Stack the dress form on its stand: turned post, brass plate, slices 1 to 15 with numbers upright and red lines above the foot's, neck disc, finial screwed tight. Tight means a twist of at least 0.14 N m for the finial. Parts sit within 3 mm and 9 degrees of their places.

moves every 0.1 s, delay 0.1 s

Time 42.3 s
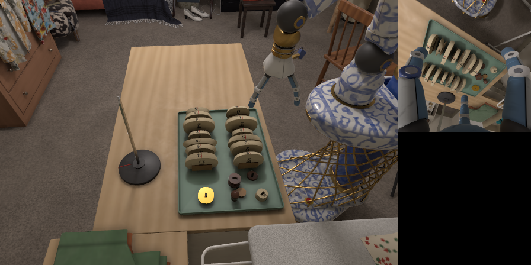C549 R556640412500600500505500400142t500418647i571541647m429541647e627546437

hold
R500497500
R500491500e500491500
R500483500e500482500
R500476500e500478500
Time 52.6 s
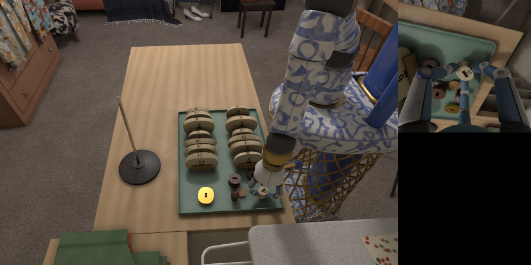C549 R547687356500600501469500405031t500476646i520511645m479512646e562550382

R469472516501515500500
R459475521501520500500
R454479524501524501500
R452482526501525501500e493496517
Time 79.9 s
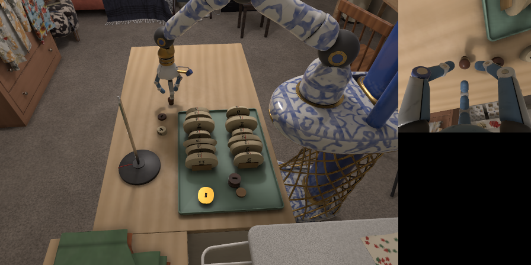C549 R468681470500600500429500430045t500470646i526515646m473515646e532572453

R500488500
hold
hold
hold
Rt500503501i506503501m494504501
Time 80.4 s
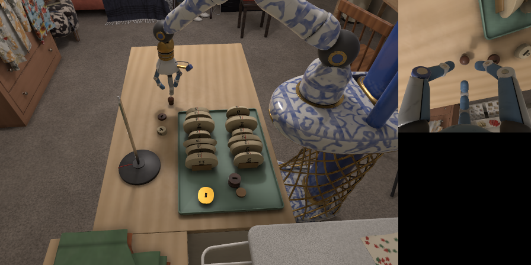C549 R468679470500600500429500430045t500470646i526515646m473515646e532570453

hold
Rt500503501i506503501m494504501
Rt500503501i506504501m494503501
Rt500503501i506504501m494503501
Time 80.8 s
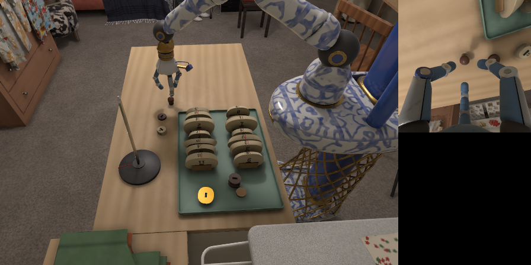C549 R468679470500600500429500430053t500473648i533519647m467519647e532570453

Rt500503501i506504501m494503501
Rt500503501i506503501m494503501
Rt500503501i506503500m495503500
Rt500504500i506503500m496503499
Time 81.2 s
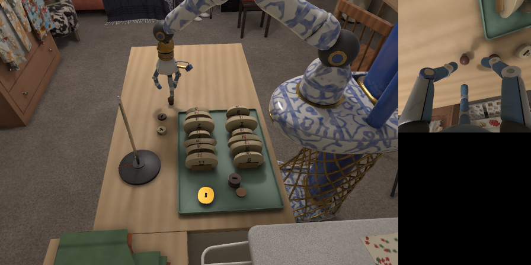C549 R468679470500600500429500430062t500477649i541523649m459523648e532570453

Rt500505500i506504500m496502499
Rt500506499i506504500m496503499
Rt500506499i506504500m495503500
R501499498500501500500t500506499i506503500m495503500
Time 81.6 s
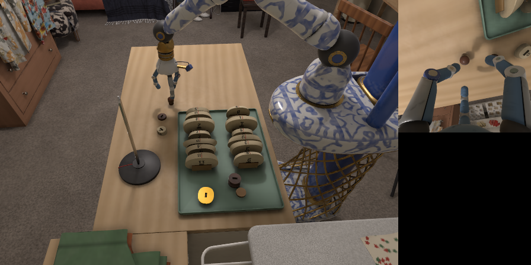C549 R468679470500600500429500430066t500483648i547527649m455526648e532570453

R503497492499504502500t500506498i506503499m495503499
R506495483497508504500t500505499i506503500
R512491468494514507500
R516487456492520509500i504502500
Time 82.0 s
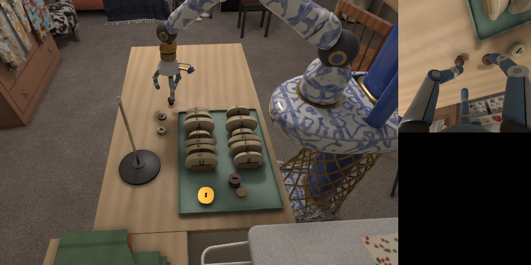C549 R470678462494600496421493439070t500490647i554531648m451529647e536563451

R519485449491524511500i504502500
R521485444491525511500
R521486444490526511500i503502500
R521486444490527511500i503502500
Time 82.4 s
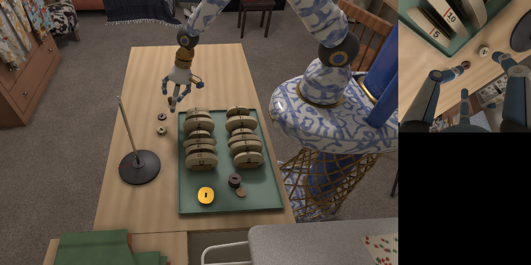C549 R479670435471595489407469481073t500490647i558533649m450529647e547548442

R522487444490528511500
R523489444490528510500i503502500
R524490443490528510500i503502500
R524491444491529509500
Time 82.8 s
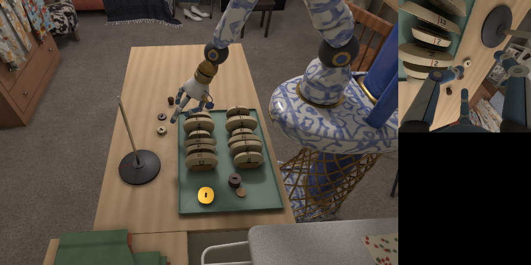C549 R488666413454588492413456520076t500490647i561535649m450529647e555539429

R525493445491529509500i503502500e511494460
R526496444490530509500i503502500
R528499446490530507500
R530502446491530506500i503502499
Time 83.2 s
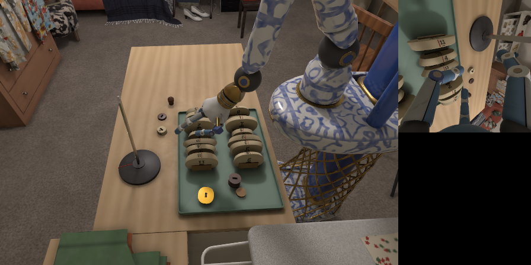C549 R500664387441581505442453566079t500490647i565538648m450529647e559538411

R532507448493530505500i504502499
R534512450494530504500
R536517454497528503500
R537522458501525502500i503501499
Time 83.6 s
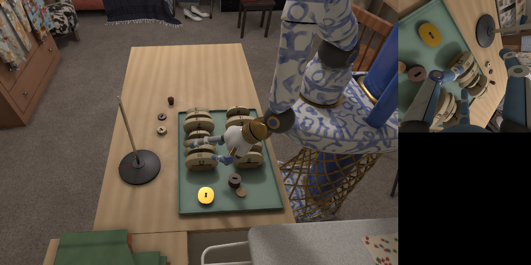C549 R513668369442578523475456586081t500490647i568539647m450529647e558547391

R536527462505522503500i502501499
R532530469508518503500i502502499
R524531479508512503500
R514528489505506502500i501501500
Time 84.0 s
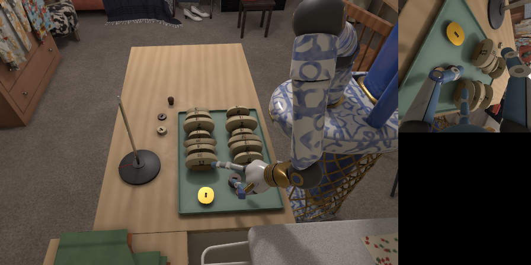C549 R527680356447572546500447585083t500490647i570541647m450529647e557566370

R506519496502502501500
R501510499
R500504500
hold
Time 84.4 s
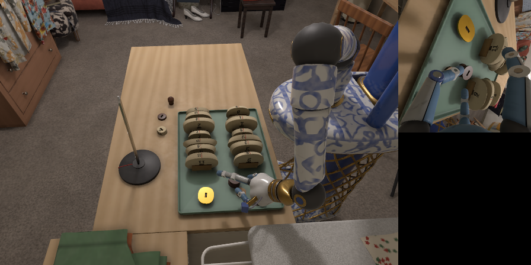C549 R529686355448570548503445583084t500490647i571541647m450529647e557572366

hold
hold
R498502503
R497505506
R496508510
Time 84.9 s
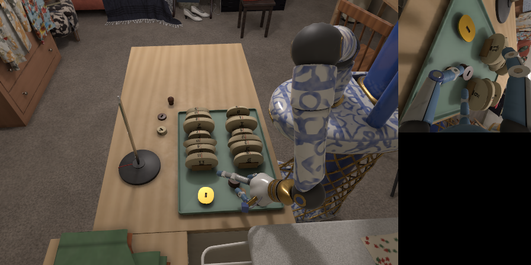C549 R528687356448570548502445584084t500490647i571541647m450529647e556572367

R495510512
R494511513
R494510512
R495508510
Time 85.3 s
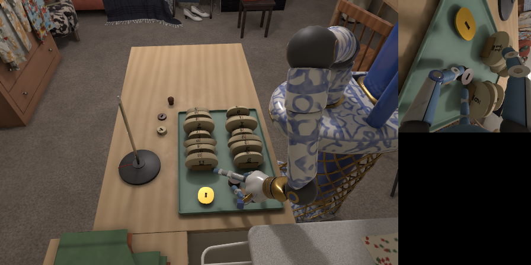C549 R525692361448570548502445584084t500490647i571541647m450529647e554574367

R496507509
R497506507
R498504505
hold
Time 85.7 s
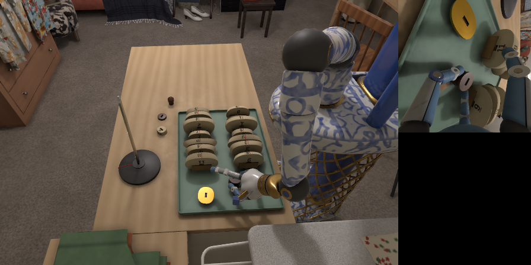C549 R524694364448570548502445584084t500490647i571541647m450529647e553576367

hold
hold
Rm517490500
hold
Rm516491500
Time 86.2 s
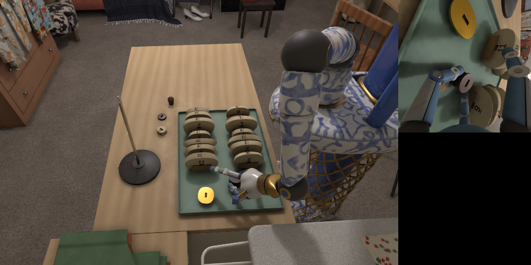C549 R524694364448570548502445584078t500490647i571541647m457525647e553576367

Rt500501499m515491499
Rt500502498m515490499
Rt500504497
Rt500506497
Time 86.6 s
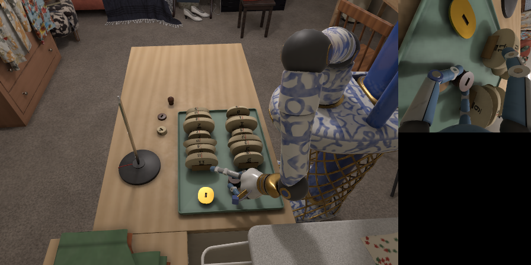C549 R524694364448570548502445584076t500488647i571541647m463524648e553576367

Rt500508497
Rt500510496
hold
hold
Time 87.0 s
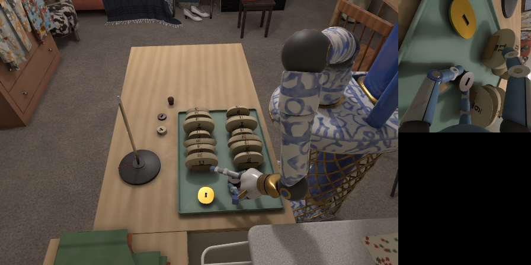C549 R524694364448571548502445584075t500490646i571541647m462524649e553576367

hold
hold
R500498500
R500495500
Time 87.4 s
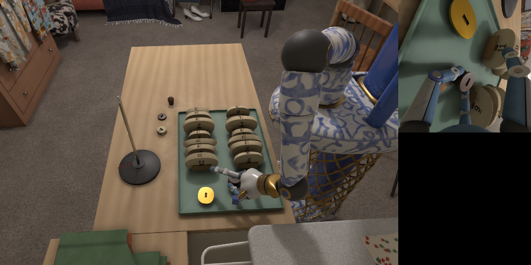C549 R524694364447571548502445584075t500490646i571541647m462524649e553576367

R499487501
R497478501499500500500
R490467500496498499500
R481459501493495497500
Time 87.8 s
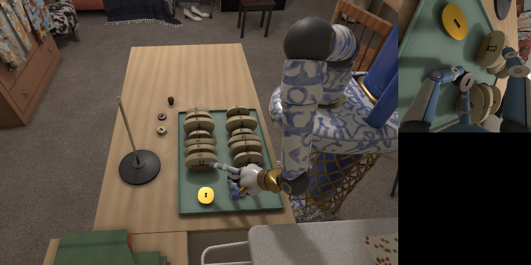C549 R522685364447572545501448585075t500490646i571541647m462524649e553567373

R470456502490492496500
R462456503487489497500
R458456503486487498500
R457456504486485499500
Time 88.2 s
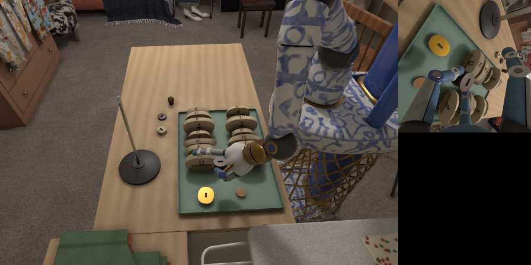C549 R504664364445582519482466592075t500490646i571541647m462524649e556548393

R457456505488482501500
R457456507489480503500
R457457509491478505500
R457457511492477506500
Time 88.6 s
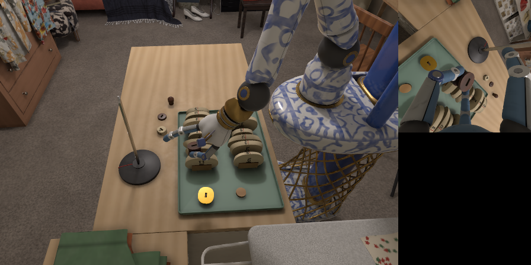C549 R486645367441580489455478587075t500490646i571541647m462524649e562537411

R458458514494474508500
R459459516497472510500
R459460520500470511500
R461461523502469512500
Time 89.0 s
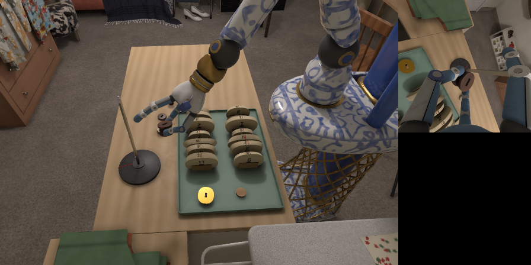C549 R469628374440571462427471562075t500491646i571541647m462525649e566533420

R465464527505469512500e491504517
R468467531507469512500e486507515
R471471533509469511500
R473474534510470510500
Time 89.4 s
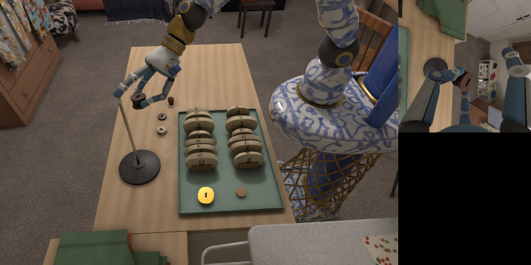C549 R457615385450567446414455524075t500491646i571541647m462525649e561536427

R475479529510473508500
R477484520509478506500
R481492504506485504500
R484498493503492502500
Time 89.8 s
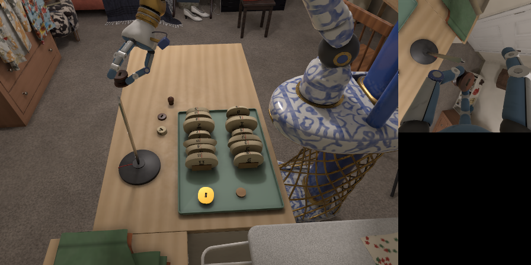C549 R448608393463571440416447489075t500491646i571541647m462525649e550543431

R490500490
R495501492
hold
hold
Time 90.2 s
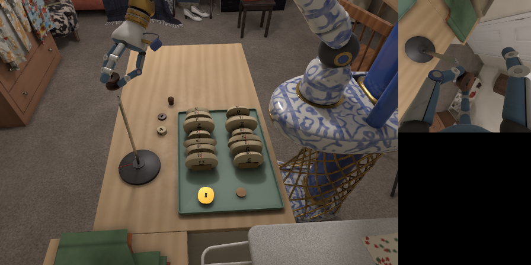C549 R445609390464571440417446486075t500491646i571541647m462525649e547546430

hold
R502500496
R503500491501500500500
R506502487
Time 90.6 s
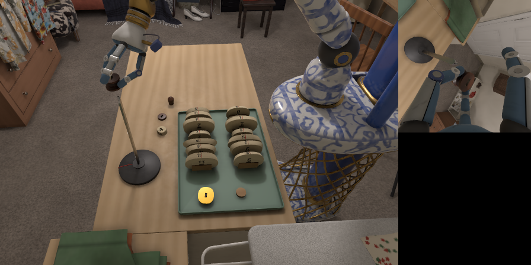C549 R446609387464572440417446486075t500491646i571541647m462525649e547545429

R507503484501499501500
R506505487
R504506492501500500500
R502508497
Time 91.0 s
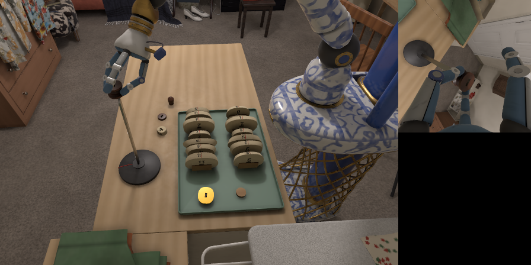C549 R448611383464572441417446485075t500491646i571541647m462525649e549544427

R500508499
R500506500
R500505500t500499501
Rt500496502
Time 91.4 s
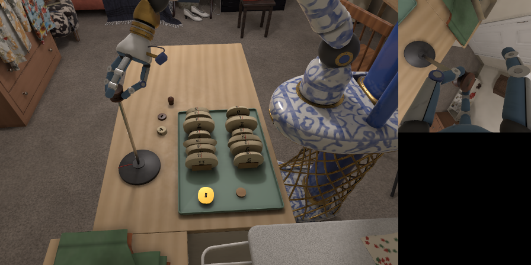C549 R448614382464572441417446485075t500491646i571541647m462525649e548545427

R499501500t500497502
Rt500502500
Rt500509497
Rt500515493
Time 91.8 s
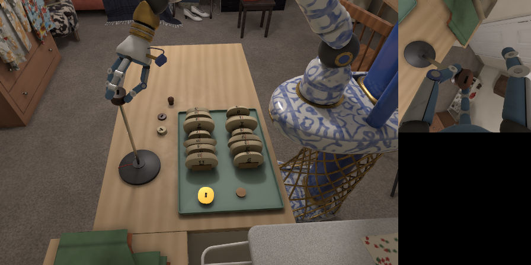C549 R448614382464572441417446485077t500484650i571541647m465522649e548545427

R500502501499500499500
R500507501498500499500
R500519501497501499500t500504498
R499531501497501499500t500504498
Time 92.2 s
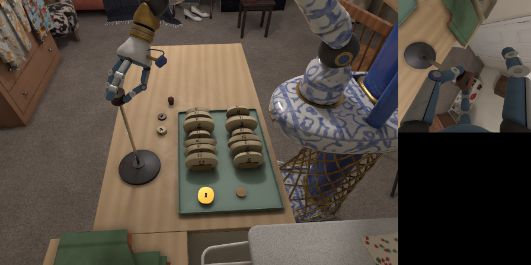C549 R448618383464571439416447487075t500489647i571541647m462524649e547546428

R499542501t500505497
R500550500499500500500t500507497
R500553500t500509496
R500553500t500511495
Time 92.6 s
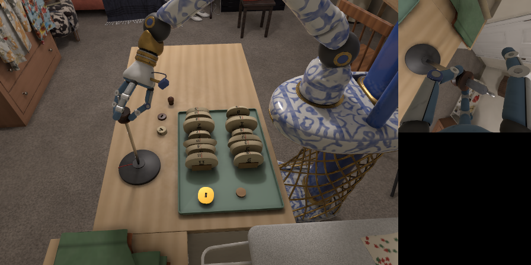C549 R448642383465570438416447488076t500489647i571541647m463524649e539553432

R500553500
R500553500e481527506
R500553501
R500554500
